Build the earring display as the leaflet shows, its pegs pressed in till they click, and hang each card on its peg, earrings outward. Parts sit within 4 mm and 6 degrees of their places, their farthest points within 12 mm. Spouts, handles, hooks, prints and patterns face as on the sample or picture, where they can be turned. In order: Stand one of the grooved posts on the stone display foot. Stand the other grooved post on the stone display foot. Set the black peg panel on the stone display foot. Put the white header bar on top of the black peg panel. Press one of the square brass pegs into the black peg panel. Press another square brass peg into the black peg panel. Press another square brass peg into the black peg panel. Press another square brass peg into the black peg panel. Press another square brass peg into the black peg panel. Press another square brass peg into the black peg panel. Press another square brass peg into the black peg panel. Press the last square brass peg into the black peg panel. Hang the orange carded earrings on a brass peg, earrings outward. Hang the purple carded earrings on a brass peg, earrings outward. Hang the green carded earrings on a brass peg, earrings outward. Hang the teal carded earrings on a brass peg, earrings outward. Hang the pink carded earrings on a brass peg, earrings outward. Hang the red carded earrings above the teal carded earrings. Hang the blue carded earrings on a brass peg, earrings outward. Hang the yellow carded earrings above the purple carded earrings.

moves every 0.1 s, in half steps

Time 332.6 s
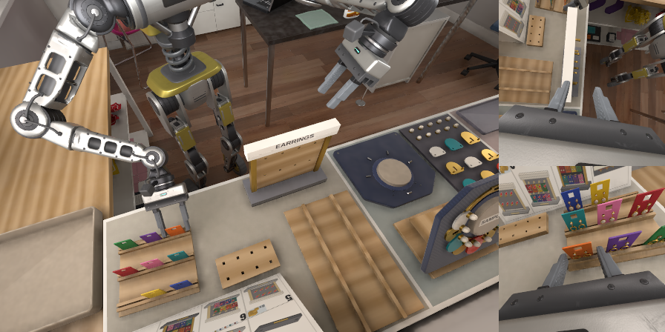C556 R444660300523561424404501472054e364601353 L542594359451587489479500598045e538560429

R500500500500500500485
R500500500
hold
hold
hold
R500496500
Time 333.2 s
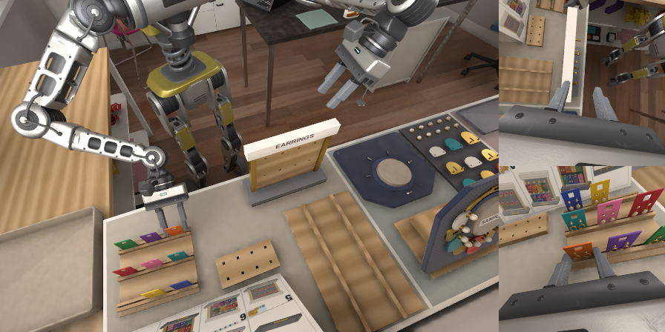C556 R444660300523561424404501472042e364602353 L542594359451587489479500598045e538560429

R500488500
R501476502
R504466505503498501500
R518460522508496499500
R535460541515494499500
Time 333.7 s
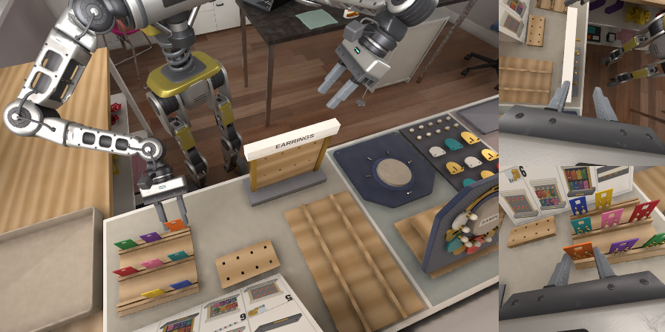C556 R446652304525564427405502470042e363599352 L542594359451587489479500598045e538560429

R549468566523490501500e518492484
R560474585532486500500
R564480597534484501500
R564480599533484504500
R568480596531486504500
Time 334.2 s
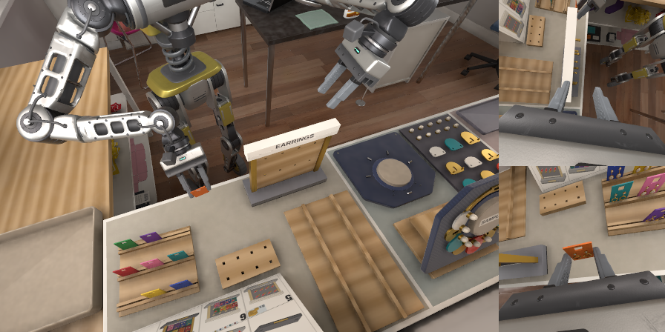C556 R461646325531580448409510460042e372601349 L542594359451587489479500598045e538560429

R573480592527488504500
R577480586523492505500e594530492
R581478578519494506500
R586476568515496508500
R590476563513498508500
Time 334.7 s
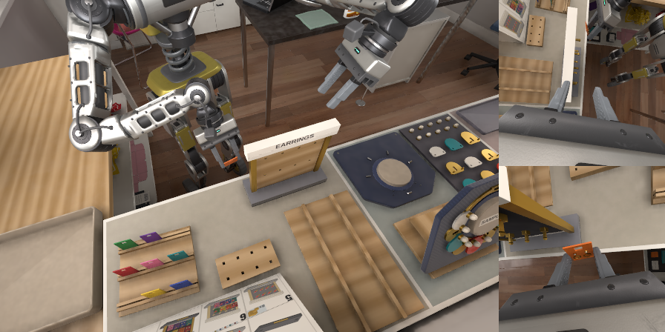C556 R484640348529591469411513456042e398608347 L542594359451587489479500598045e538560429

R594476555509500508500
R597474546503502509500
R601474536499506511500
R602472529497508509500e625466532
R600472522492510507500e613456536
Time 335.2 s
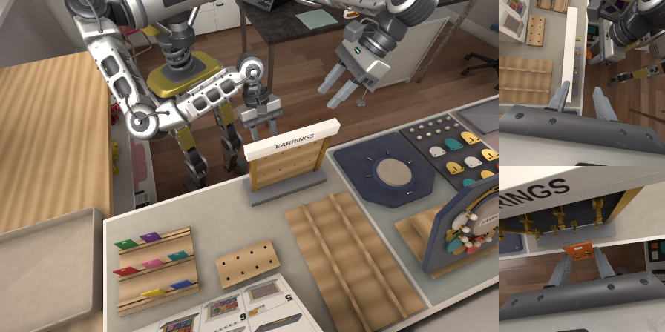C556 R511633358519593469408505461042e432605354 L542594359451587489479500598045e538560429

R593472513487510504500
R570480506486508503500
R545488502490506501500
R520494497
hold
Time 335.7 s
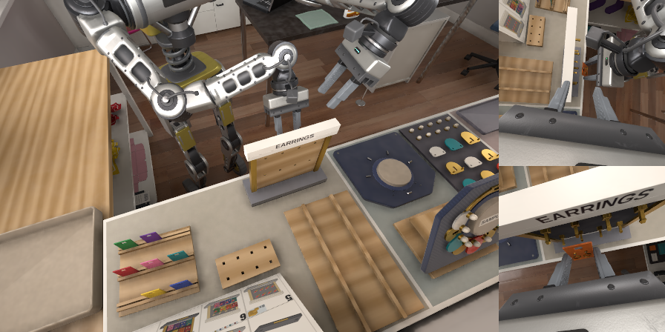C556 R524629360514591460406500466042e449597362 L542594359451587489479500598045e538560429

hold
R500500500
hold
R503502495
R503504491497502499500
R505502484
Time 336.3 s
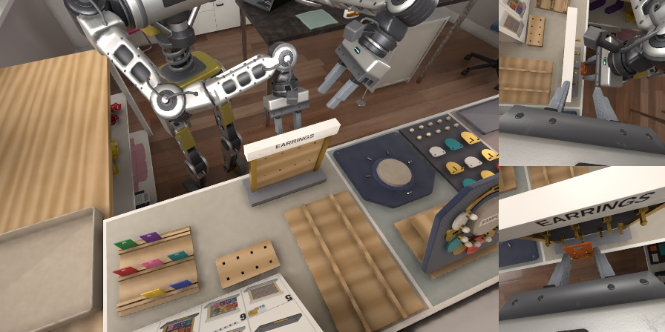C556 R524629359515591460406500466042e449597362 L542594359451587489479500598045e538560429

R506502481
R506502481
R505502484
R504502488
R503504495
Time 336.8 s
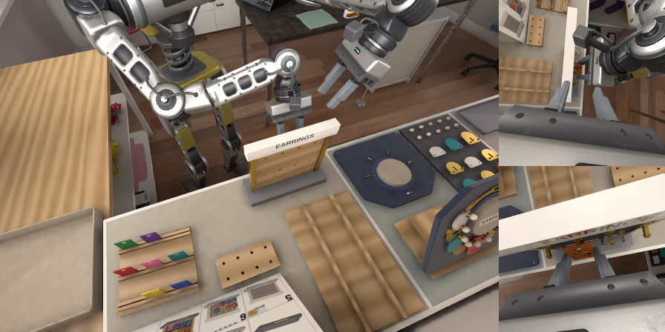C556 R526630354515590459406500467042e449596361 L542594359451587489479500598045e538560429

hold
R500502500500500500511
hold
hold
hold
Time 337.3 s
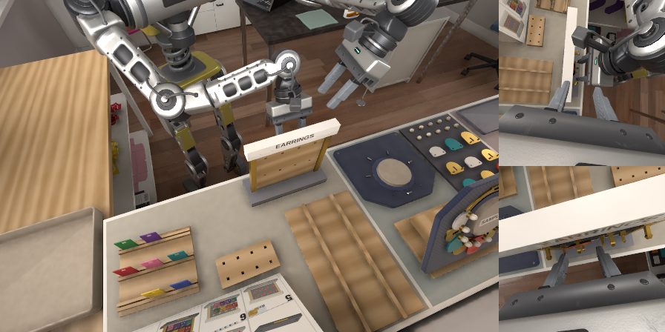C556 R526630354515590459406500467053e449596361 L542594359451587489479500598045e538560429

R500498500
R499490504
R494482508
R484474516502498499500
R470472516506496498500
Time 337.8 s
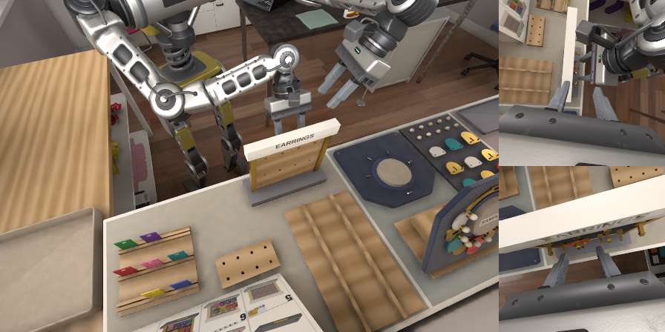C556 R525627356515590460406501466053e449596361 L542594359451587489479500598045e538560429

R443488513509494497500
R417510502511492496500
R398526492511490496500e396544454
R391532482510490492500e380540456
R390536473506492492500e368534464
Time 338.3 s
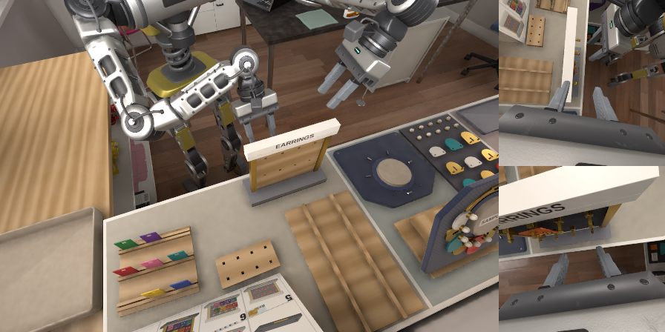C556 R503629356523593470409509459053e427605351 L542594359451587489479500598045e538560429

R392538466501494491500
R395538457497496492500
R395536451496498493500
R399534445491502492500
R401532438487504494500
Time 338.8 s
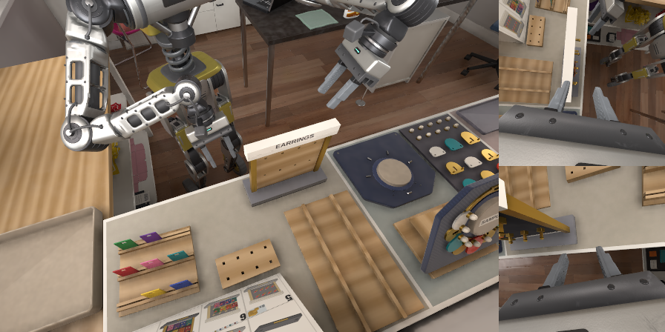C556 R474638344531589467411515456053e389607348 L542594359451587489479500598045e538560429

R404530433484506495500e375454506
R405530428480508496500
R407530423476510497500
R410526418473512496500
R410526414472514497500
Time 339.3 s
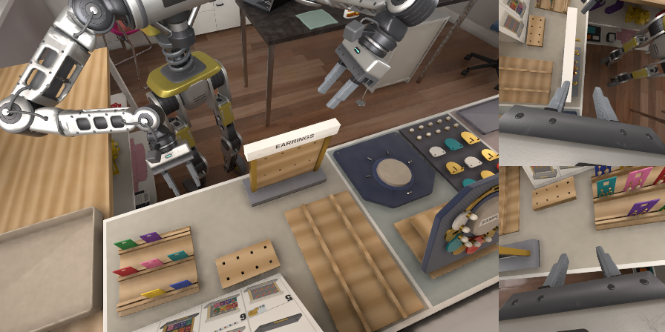C556 R449646325531580448409510461053e360594351 L542594359451587489479500598045e538560429

R412528413468514498500
R415530416468514500500
R422530425470514499500
R439524442477510501500
R461518465485506501500
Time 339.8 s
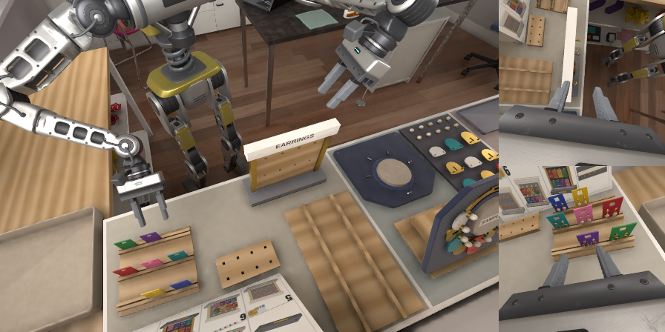C556 R428654305524563426405502470053e351586355 L542594359451587489479500598045e538560429

R482508483492504501500
R494502496
hold
R500500500
hold
R504506492
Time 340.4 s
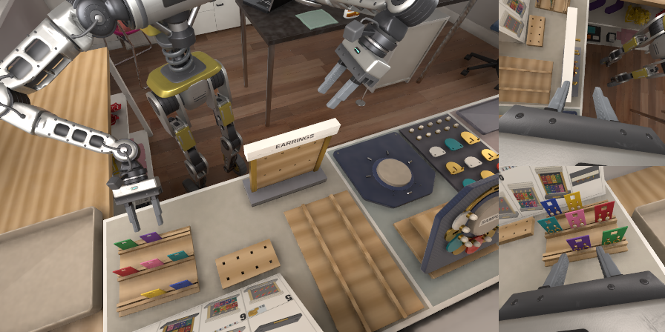C556 R426655302523560424404500472053e351587356 L542594359451587489479500598045e538560429

R506512485
R509518476
R510522472e517520494
R507520477
R504512486
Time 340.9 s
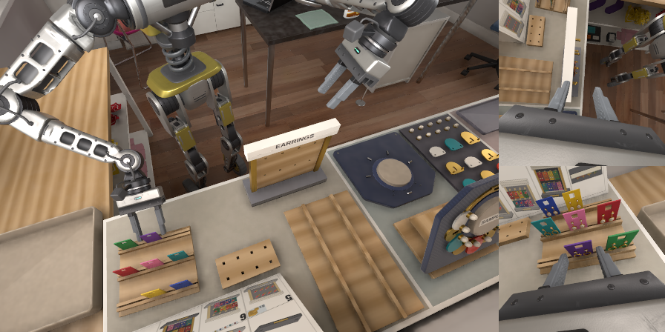C556 R428659297523560424404500472053e354591355 L542594359451587489479500598045e538560429

R502506493
hold
R500500500501502502500
R500500500501502502487
R501500502500500500500
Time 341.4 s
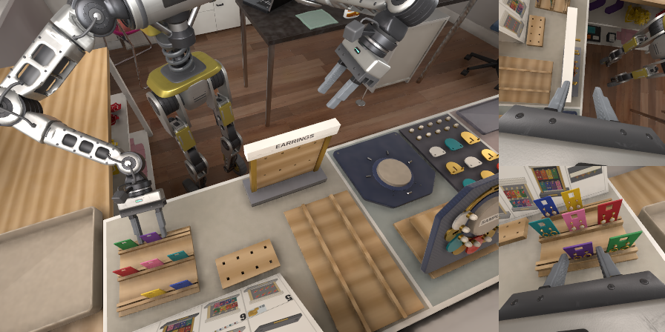C556 R428660296522561424404500472041e355592355 L542594359451587489479500598045e538560429

R498500501
hold
hold
R500496500
R500488500
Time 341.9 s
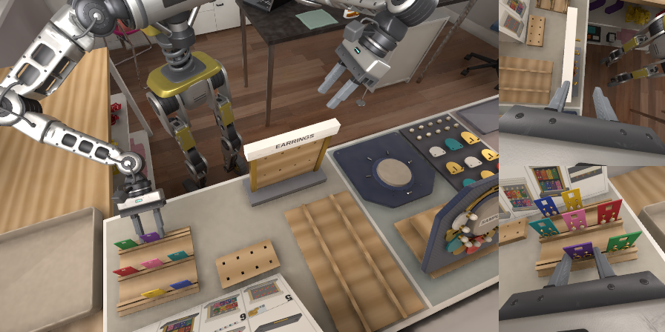C556 R428660296522561424404500472042e355592355 L542594359451587489479500598045e538560429

R503476501
R506466504502500499500
R520462521508496499500
R539462540515492499500
R557472563525488500500
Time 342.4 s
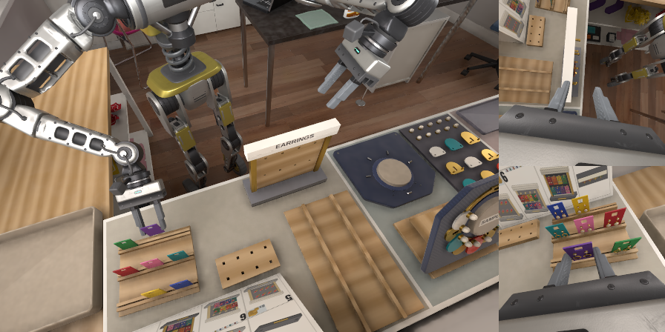C556 R432651300524565428405502469042e354588354 L542594359451587489479500598045e538560429

R569484580532486500500
R576494590534484501500
R578500594532484502500
R578504594530486503500e554544486
R578506590528490503500e567548486
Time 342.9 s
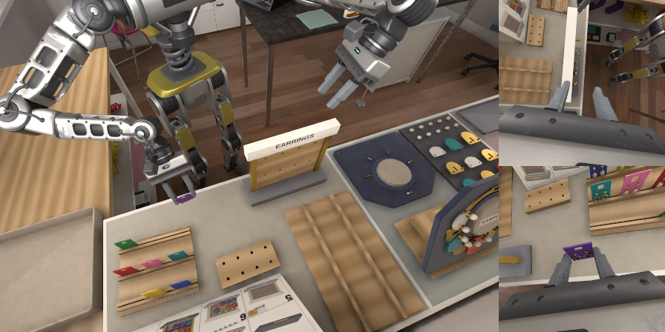C556 R452650324532583453410511459042e363596351 L542594359451587489479500598045e538560429

R581506585523492505500
R582508582519492506500
R586510575515494508500
R590508567511498509500
R595506559507502508500
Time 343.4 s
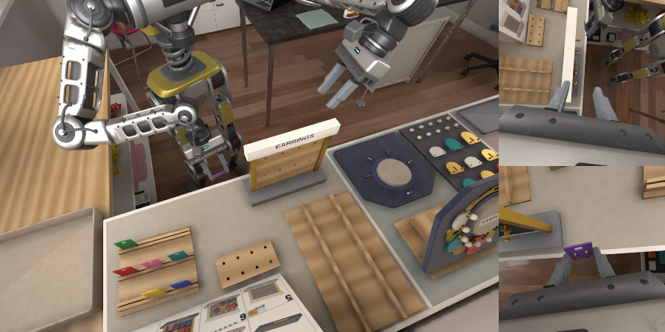C556 R475652344528591470411513456042e388611350 L542594359451587489479500598045e538560429

R597506552505504509500e625526515
R601502542501506508500e629512520
R604496533496508508500e629502527
R604492522490510508500e625490532
R597488512487510506500
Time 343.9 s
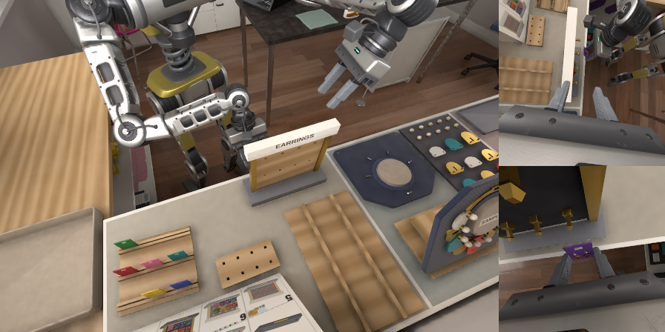C556 R499652354519593468408506461042e423613356 L542594359451587489479500598045e538560429

R571486506489508504500
R545490502492506501500
R521494499
R506498500498500501500
hold
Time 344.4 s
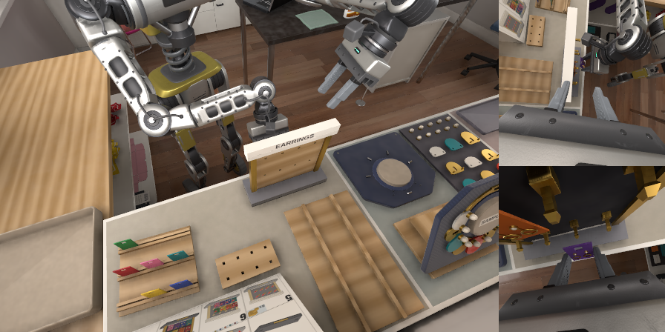C556 R513649355514591460406500466042e436610361 L542594359451587489479500598045e538560429

hold
R503500495499500498500
R503500489
R503500484
R505500484
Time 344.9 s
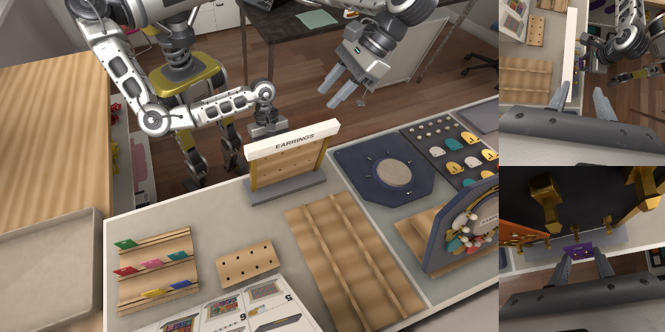C556 R513649354515590460406500466042e435610360 L542594359451587489479500598045e538560429

R507500483
R507502483
R504504488
R503504495
hold
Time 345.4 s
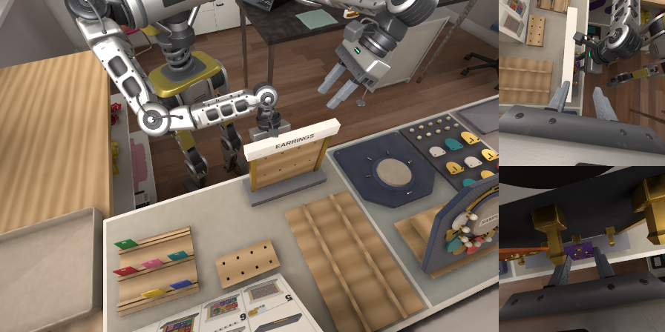C556 R515650350515590460406500466042e436609360 L542594359451587489479500598045e538560429

R500502500500502500511
hold
R500500500500500500500
hold
R498498501
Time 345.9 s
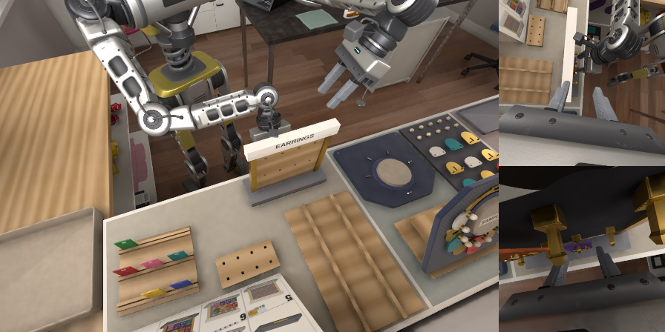C556 R515650350515590460406500466053e436609360 L542594359451587489479500598045e538560429

R497492505
R494484508
R485472513502498499500
R470468516504498499500
R441484513509494497500
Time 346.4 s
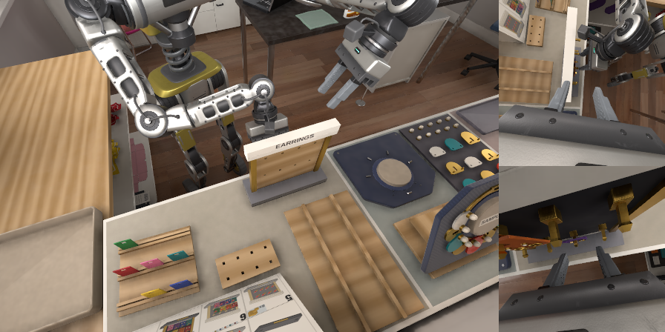C556 R512646352516591461406501466053e434609359 L542594359451587489479500598045e538560429

R415502505513490496500e411520466
R396512490513490494500e385518465
R389514482508490493500e370510470
R387512472504492492500
R388510461501494491500
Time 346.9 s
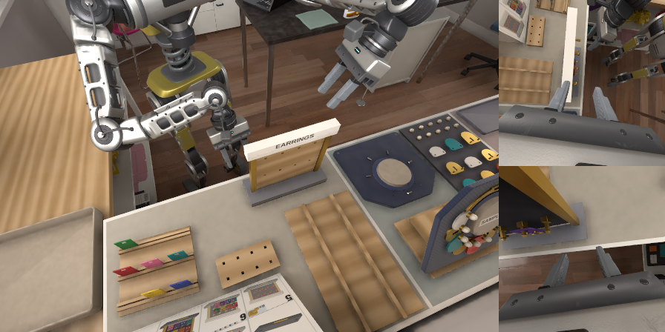C556 R488647351524593470410510458053e403613351 L542593359451587489479500598045e538560429

R391508452497498492500
R394506447494500494500
R396504440491500492500
R398502435487502494500e379424504
R400502428484506495500e395414508
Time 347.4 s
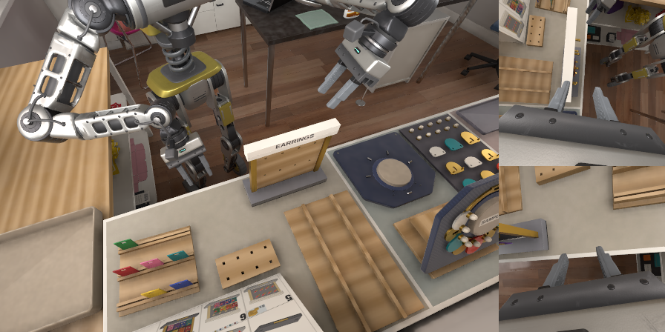C556 R459648337531589466411514456053e367600351 L542594359451587489479500598045e538560429

R401504425480508496500e410412513
R401506423475510496500e425410516
R404506420473512496500
R403510418472514497500
R405512418468514498500
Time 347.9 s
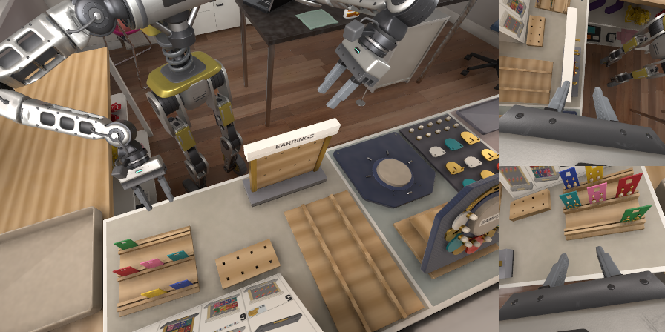C556 R430650315530577443408508463053e349577354 L542594359451587489479500598045e538560429

R408516421468514500500
R417520427471514501500
R435518444477512501500
R459514465485508501500
R480508484492504501500
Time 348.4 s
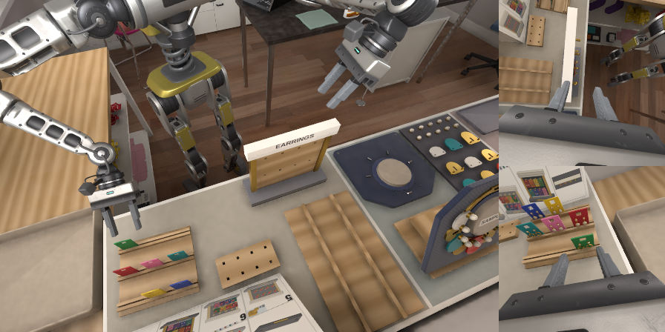C556 R411654299523562425404501471053e346573356 L542594359451587489479500598045e538560429

hold
hold
hold
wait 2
R502498499
hold
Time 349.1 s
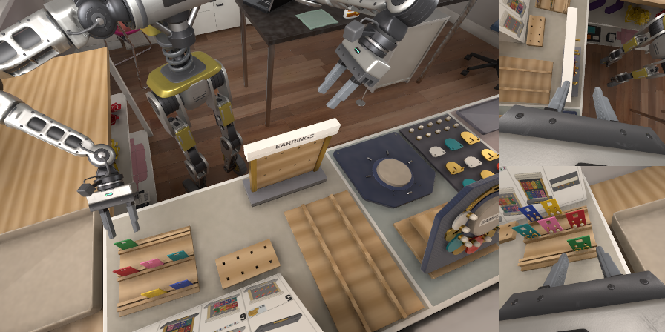C556 R410654298522561424404500472053e346573356 L542594359451587489479500598045e538560429

hold
hold
R502506493
R503514484
R506522475500498500500
R510524472
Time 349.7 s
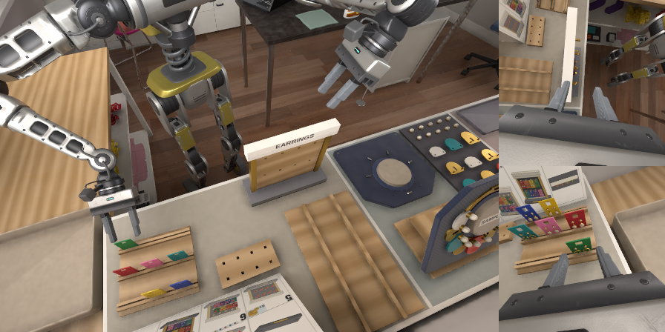C556 R411657295523561424404500471053e347577356 L542594359451587489479500598045e538560429

R507520477
R504512486
R502506493
R501502497499500498487
hold
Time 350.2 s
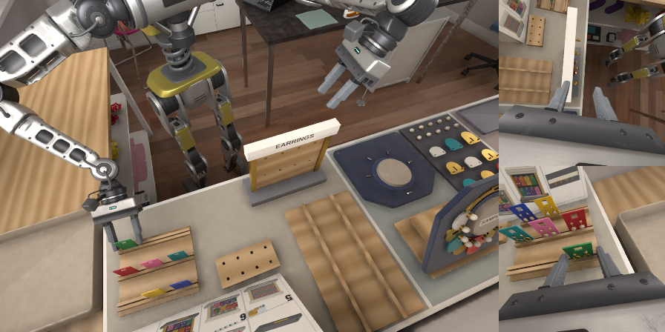C556 R412660291523560424404500471044e348581356 L542594359451587489479500598045e538560429

hold
hold
R500498500
R500494500
R500488500
R503478501
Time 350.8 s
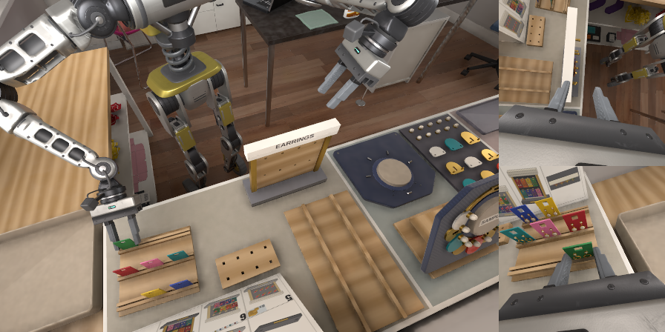C556 R412659291523560424404501471042e348580356 L542594359451587489479500598045e538560429

R506466504503498501500
R521460520508496499500
R542460539515494499500
R563470561525490500500
R578478577532486500500
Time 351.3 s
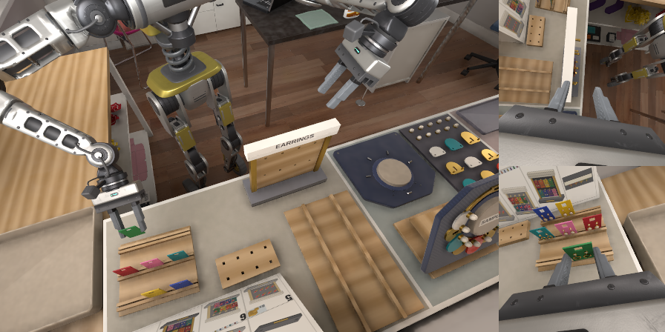C556 R420650299527568432406504467042e347574355 L542594359451587489479500598045e538560429

R586484587534484501500
R587484591532484502500
R587486591530486503500
R587486589528490503500e551564481
R588484587525492504500
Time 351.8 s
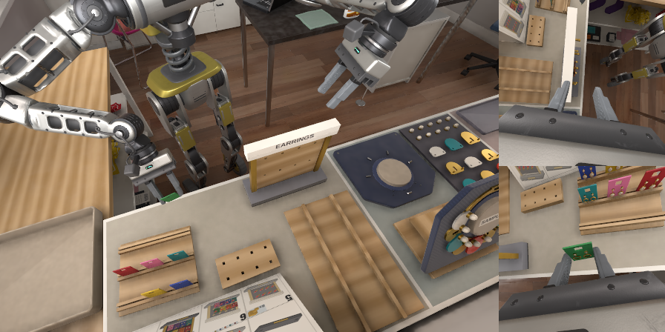C556 R444645323532585458410513458042e355586352 L542593359451587489479500598045e538560429

R588482582519492506500
R589480578515496508500
R592476573511500509500
R594474566508502510500
R597472556503504509500e644538490
